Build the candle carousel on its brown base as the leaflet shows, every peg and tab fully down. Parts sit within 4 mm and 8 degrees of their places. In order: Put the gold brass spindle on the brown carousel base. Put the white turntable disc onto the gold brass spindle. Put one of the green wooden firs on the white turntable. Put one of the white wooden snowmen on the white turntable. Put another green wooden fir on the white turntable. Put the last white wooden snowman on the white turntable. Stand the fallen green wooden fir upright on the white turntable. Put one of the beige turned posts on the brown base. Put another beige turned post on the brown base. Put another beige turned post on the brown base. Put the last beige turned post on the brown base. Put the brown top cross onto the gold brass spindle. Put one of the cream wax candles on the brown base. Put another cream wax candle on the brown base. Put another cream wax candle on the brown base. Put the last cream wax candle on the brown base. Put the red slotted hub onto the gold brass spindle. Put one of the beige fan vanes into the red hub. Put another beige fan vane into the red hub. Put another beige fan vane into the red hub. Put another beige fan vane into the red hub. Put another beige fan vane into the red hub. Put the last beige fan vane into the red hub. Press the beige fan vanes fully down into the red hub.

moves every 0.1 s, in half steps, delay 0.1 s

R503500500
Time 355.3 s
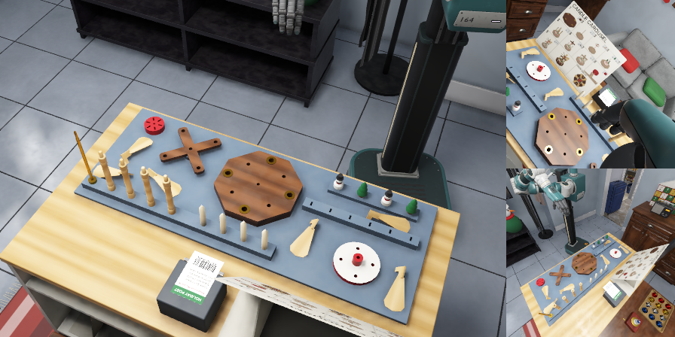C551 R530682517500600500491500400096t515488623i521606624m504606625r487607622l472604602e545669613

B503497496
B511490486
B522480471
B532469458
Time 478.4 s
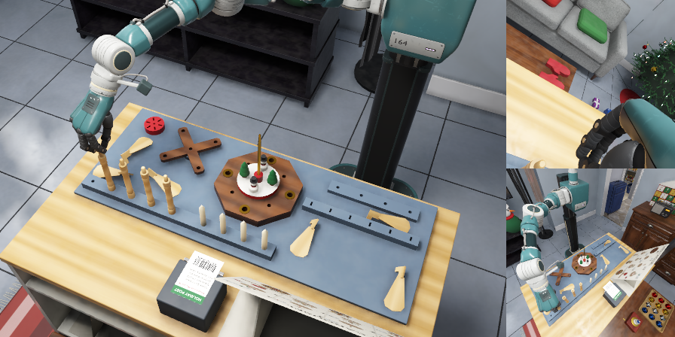C551 R417731456499600500443500418000t515541622i524551625m506553623r490540561l479539555e491674532

Rt500503501
Rt500504500
Rt500507498i499497499m499496498r500500499l501500499
Rt501512495i498494498m499493497r500500497l501500497
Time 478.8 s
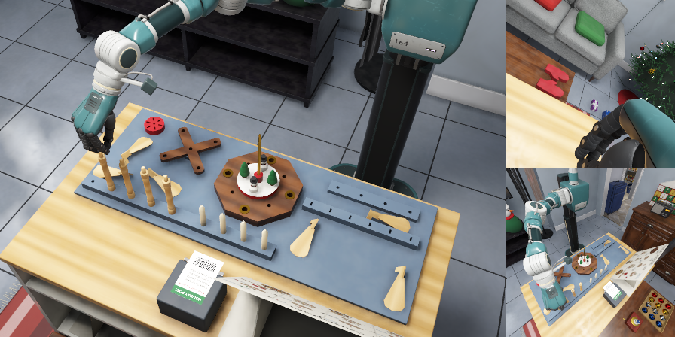C551 R421725450499600501441500419000t515540625i524551625m507551626r490540566l478539560e493671529

Rt500504498i499498499m499497498
Rm500498499r500500497l501500497
R505498503r500500497l500500498
Rr500501498l500501498
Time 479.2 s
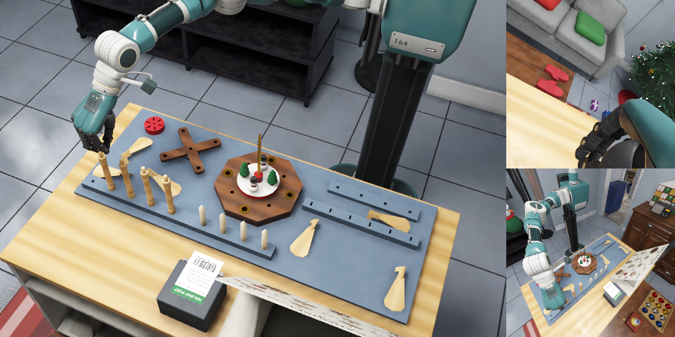C551 R421725450499600501441500419000t515541624i524550625m506550625r490540563l479539557e493671529

hold
R499506511500504500500t500501499i500501500m500501499
R488520526500508500500t500493500i501509501m500509500r500500502l500500502
R474534544500512500500t500485501i502516501m500516501r500499503
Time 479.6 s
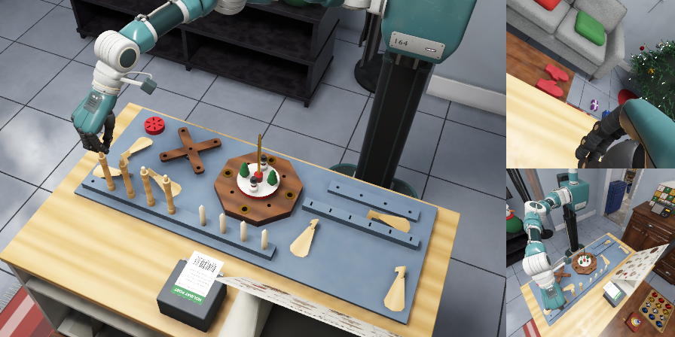C551 R420725451499600501441500419000t515541624i524551625m507550625r490541561l479540555e492671529

R465544554499516498500t500483501i500517501m500518501
R467544556499516498500i499512499r500500502l500500502
R473536548498514501500r500500502
R485522532498510501500i500502500
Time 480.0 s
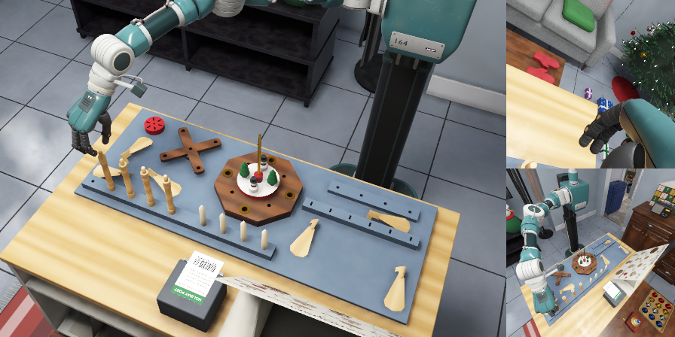C551 R413734461500600500433501426028t515525625i524568626m507569626r491540564l479540557e491676533

R499508514500504500500l500500501
hold
R506496500l500499501
hold
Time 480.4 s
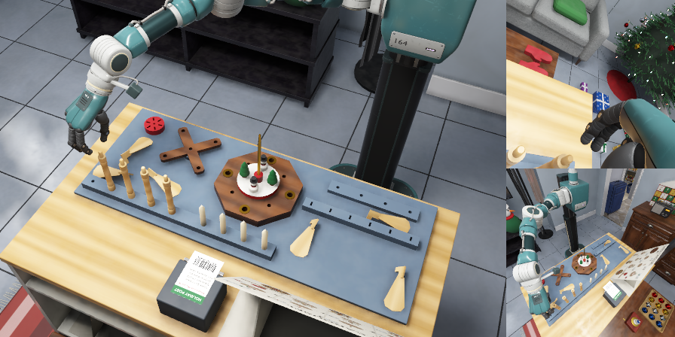C551 R410737465500600500430500429032t515523624i524570626m507570626r491540566l478540559e490677535

hold
R507500502
R513516497
R519536494
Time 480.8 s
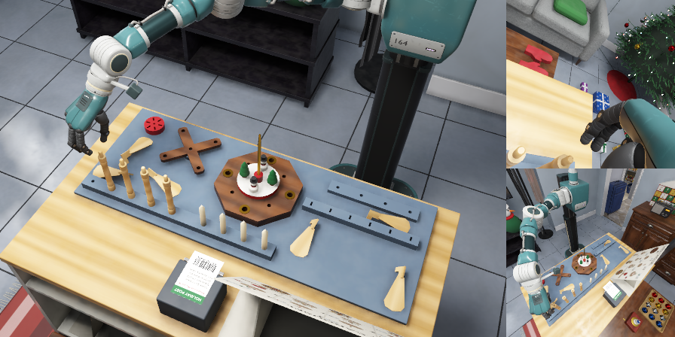C551 R410738464500600500430500429032t515523625i524570626m507570626r491540566l478539560e490678534

R517548493
R514546495
R510528496
hold
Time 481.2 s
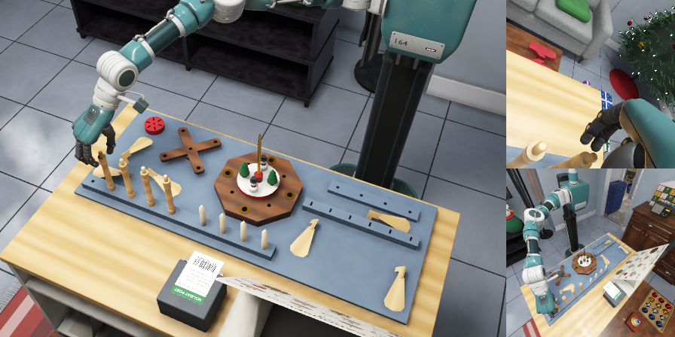C551 R413747463500600500430500429032t515523625i524570626m507570626r491540566l478539560e490681534

hold
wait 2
Rt500503500i500496500m500497500
Rt500506500i500493500m500494500
hold
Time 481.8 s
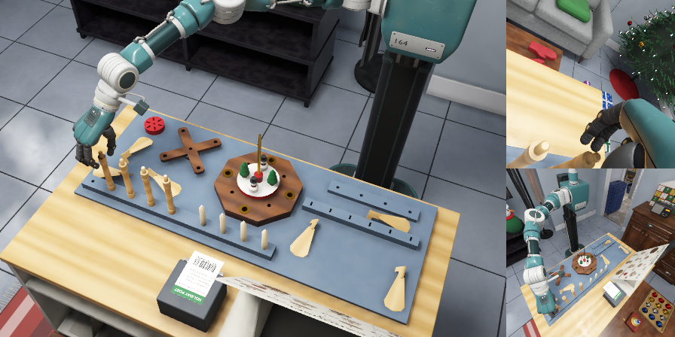C551 R413748463500600500430500429031t515524625i524569626m507570625r491540566l478539560e490682534

Rt500505500i500493500m500494500
Rt500504500i500493500m500494500
Rt500504500i500493500m500494500
Rt500505500i500493500m500494500
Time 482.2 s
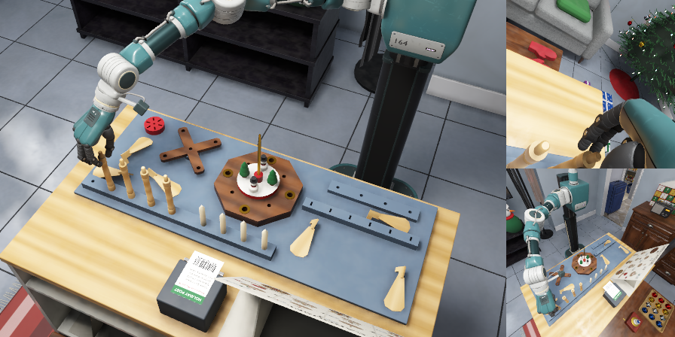C551 R413748463500600500430500429016t515530625i524560626m507562626r491540566l478539560e490682534

Rt500501499i499496499m500498499
Rt501509497i499495498m499496498l501500499
Rt502517494i498493497m499493496r500500497l501500497
R507494502i498494497
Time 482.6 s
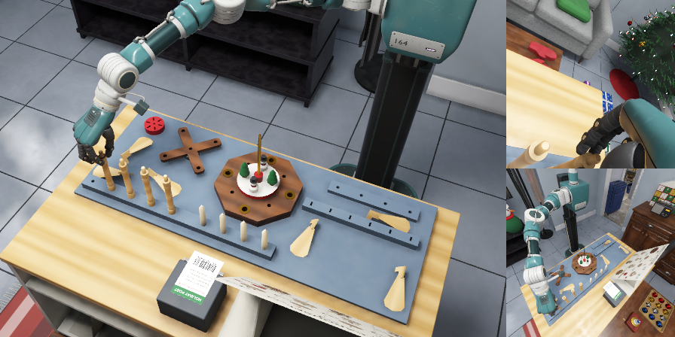C551 R413748463500600500430500429013t515530625i524556626m506559626r491540566l479539559e490682534

R507474502t501515496
R508452501r500500497l501501497
R515438487500500503500
R525436468r499500497
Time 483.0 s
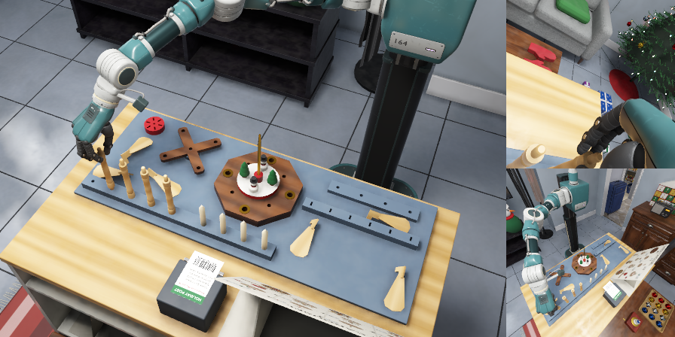C551 R413743462500600500430500429010t515532624i523556625m506559625r491540562l479539556e490679535

R536428447501502502500r499500497l500500498
R544422435
R549418428501502502500r500501498l500500498
R549418428
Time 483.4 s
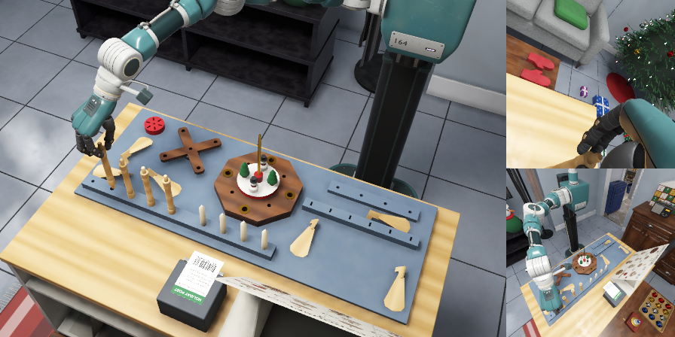C551 R419729452499600500429500429010t515532624i523556625m506560625r490539559l479540553e492672530

R547418429498502501500
R550420430500504500500t500513496r500501499l500501499
R561428436501504502500
R576440444
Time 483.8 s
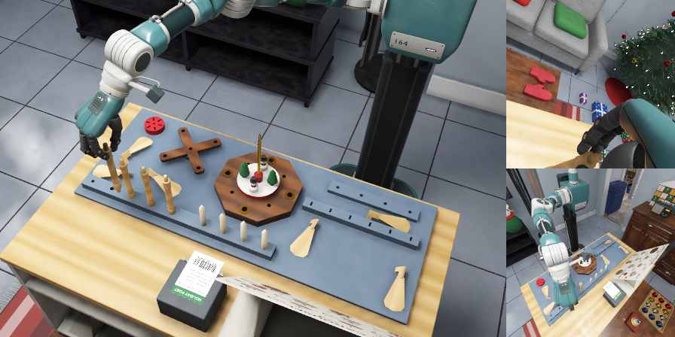C551 R428712436499600501428500430010t515532624i523556625m506560625r490541558l479540552e498666518

R586468470500502503500r499501499l500501499
R591496495t501514496i499493498m500492497e484476549
R595520515500504500500t501516495m500491496r500501499e475494562
R600532524500504500500t502518494i498491497m500490496r500502499
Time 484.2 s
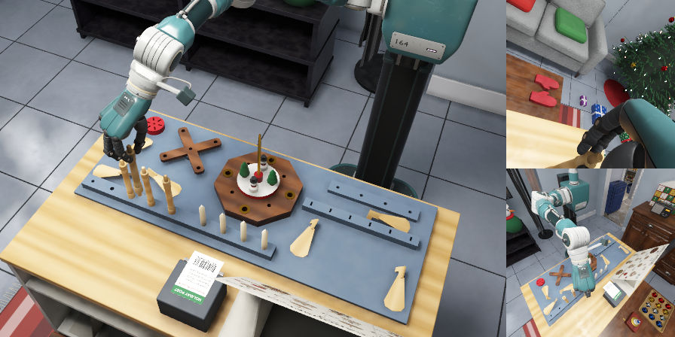C551 R445706428498600501427499431010t515533624i524556625m506560625r490542556l478542551e499659521

R605540525t502519493m500489495
R607544528501500502500e481514546
R606544530501502502500
R604544531500502500500
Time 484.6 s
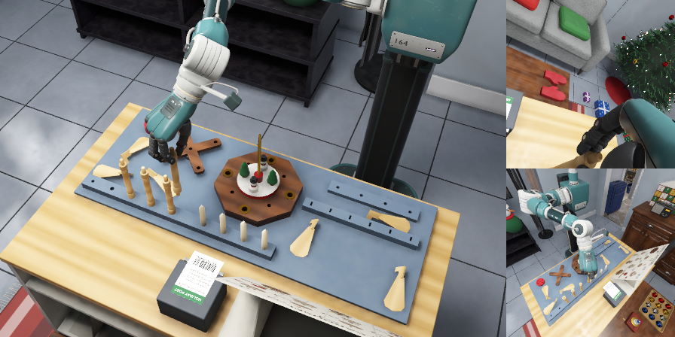C551 R466713434497600501426499432010t515533624i524556626m507560626r490543556l478542551e495659533

R604542528500502500500
R604544528
R606544530500502500500
R606544530e503498492
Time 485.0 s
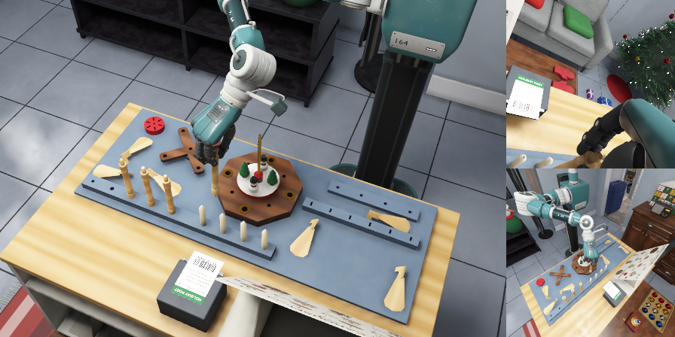C551 R488722440496600501425498434010t515533624i524556625m507560626r490543556l478542551e493661537

R604542528
R604542528501502502500
R586544523
R559544515t502516495i499493497m499490495
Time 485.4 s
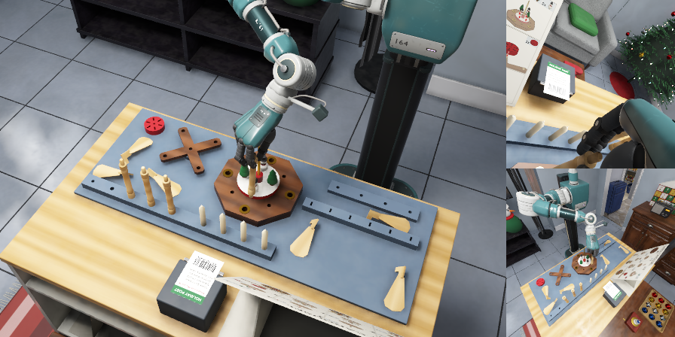C551 R509731447496600502424498435010t515533624i524556625m507560626r490543556l478542551e494661534

R531534508t502518494i499492497m499489495
R512516505t501513496i499495498m499492496
R504502502
hold
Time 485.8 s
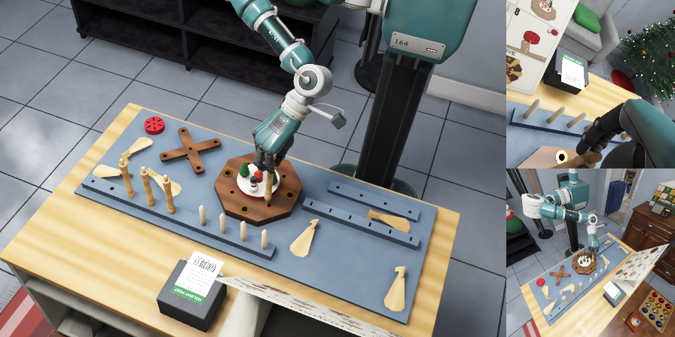C551 R517738449496600502424498435010t515533624i524555625m507560625r490543556l478542551e494663530

hold
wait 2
R500500500
hold
hold
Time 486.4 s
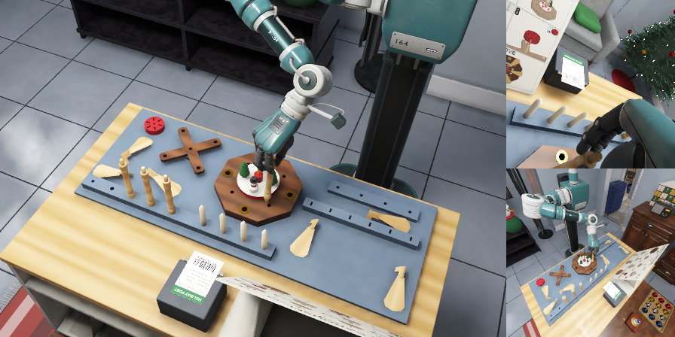C551 R517738449496600502424499435010t515533624i524556625m506560625r490543556l478542551e494663530

hold
R514500495e503492492
R523502493
R522500494
R510500499
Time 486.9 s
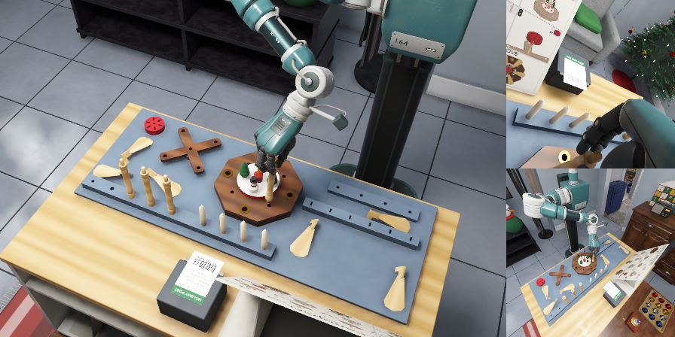C551 R519739448496600502424499435010t515533624i524556625m506560625r490543556l478542551e495662527

hold
hold
hold
hold
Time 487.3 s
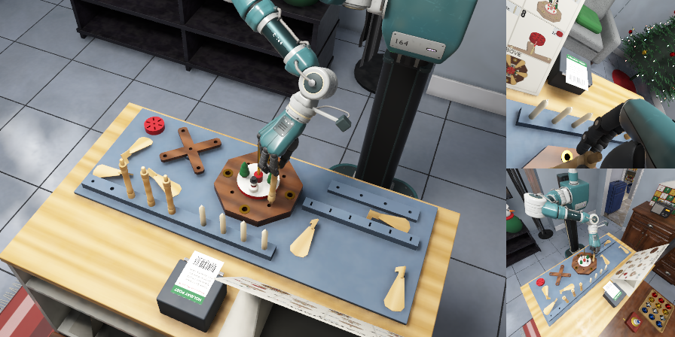C551 R520739448496600502424499435010t515533624i524556625m506560625r490543556l478542551e496662527

R503502500
R501504502
R501504502
R501504502
R501504502
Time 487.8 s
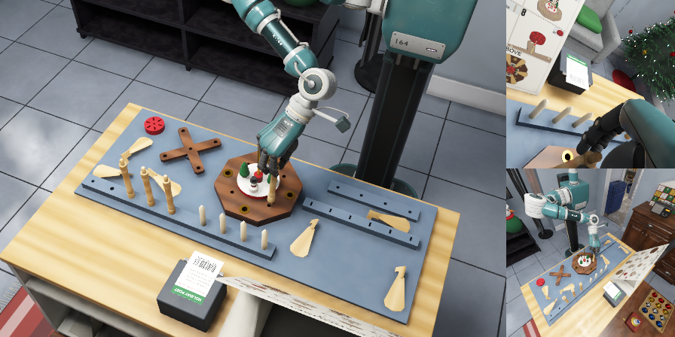C551 R519740448496600502424499435010t515533624i524556625m506560625r490543556l478542551e495662527

R501504502
R501502502
R501502502
R501504502
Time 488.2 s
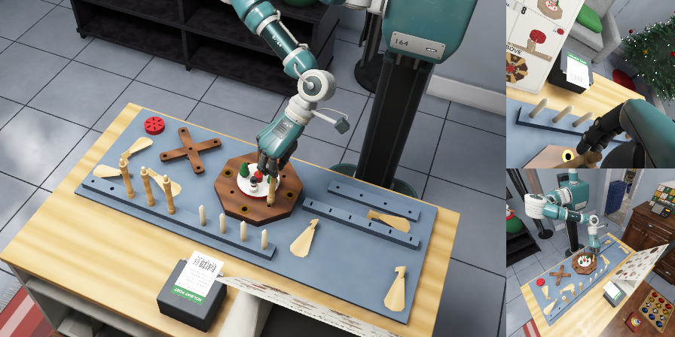C551 R519741448496600502424499435010t515533624i524556625m506560625r490543556l478542551e495663527

R501506502
R498506501497500497500
R495506504496500495500
R494508505498500494500
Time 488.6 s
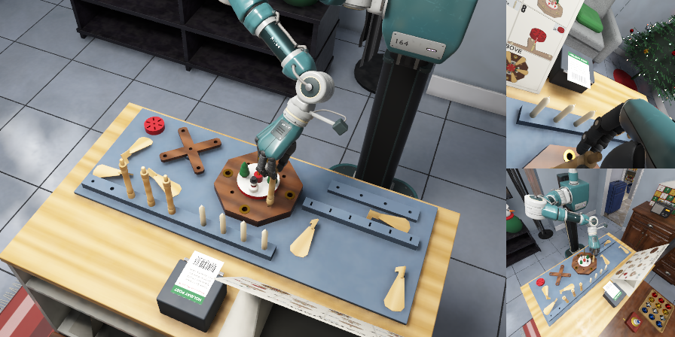C551 R519742448498600501424499435010t515533624i524556625m506560625r490543556l478542551e495664527

R498510504
R501510502
R503508500
R503508500
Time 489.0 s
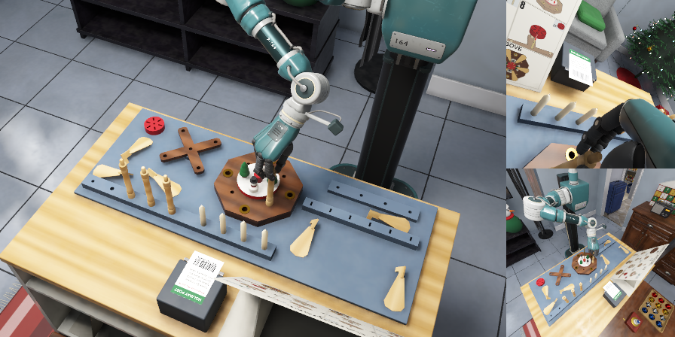C551 R518744448500600501424500435010t515533624i524556625m506560625r490543556l478542551e494665529

R504510502
R504508502
hold
hold
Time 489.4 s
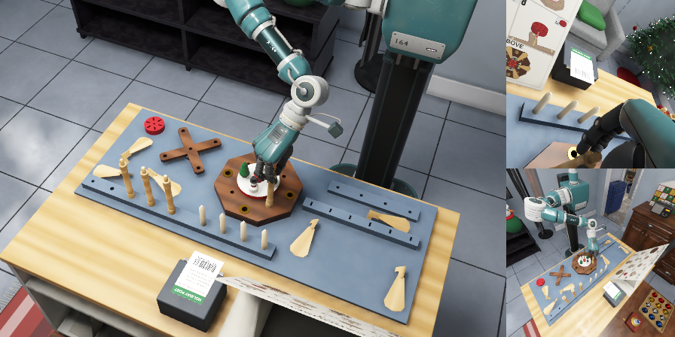C551 R518746448500600501424500435010t515533624i524556625m506560625r490543556l478542551e494666528

Rt502511497m500493497
Rt501505499i499498499m500497499
Rt500499500i500501500m500501500
R501500502
Rt500499500i500502500m500502500
Rt500498500i500502500m500502500
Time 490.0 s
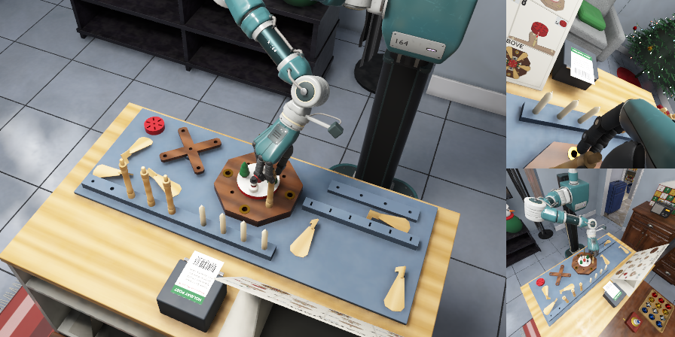C551 R518746448500600501424500435013t515531624i524557625m506561626r490543556l478542551e494666528

Rt500496500i500505500m500504500
Rt500491500i500512500m500509500r500499502l500499501
Rt500494500m500507500r500498506l501498506
Rr500498504l500498504
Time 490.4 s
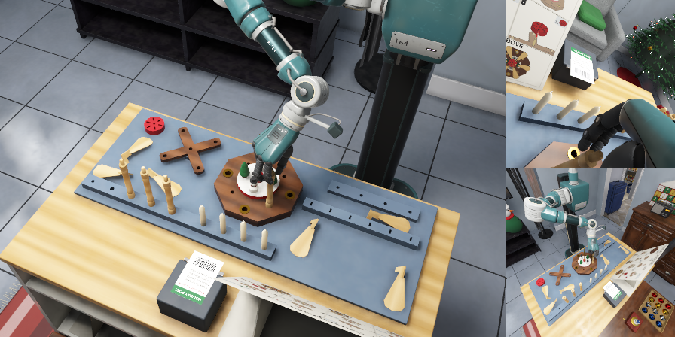C551 R518746449500600501424500435023t515527624i524563625m506566626r490543556l478542551e494666528

Rr500498507l501498504
Rl501499503
R503496500r500499505
R503480500r500500502
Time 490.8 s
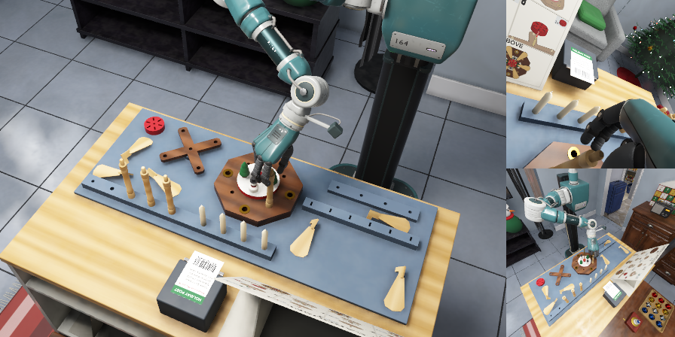C551 R518746449500600501424500435032t515523624i524570625m506570626r490540564l479539556e494666528

R503458500r500500501l500500502e501480513
R493448504e500476521
R478450506
R447464509500498500500
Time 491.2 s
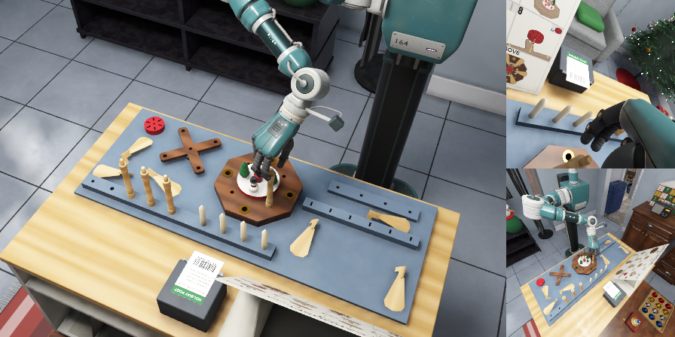C551 R517739448499600501424500435032t515523624i524570625m506570626r490540566l479538559e494663531

R414476511
R393484514502498499500e480534565
R388484515
R388484515500498500500
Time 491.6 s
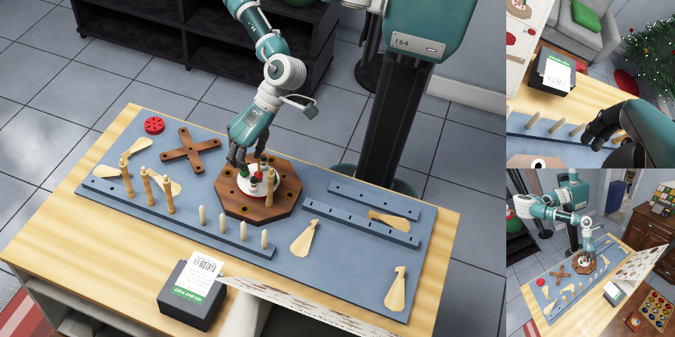C551 R501734450500600501425500434032t515523624i524570625m506570626r490540566l479539559e491666542

R391484516500496500500
R391484516
R390484514500496500500e498506525
R390484514e499504514
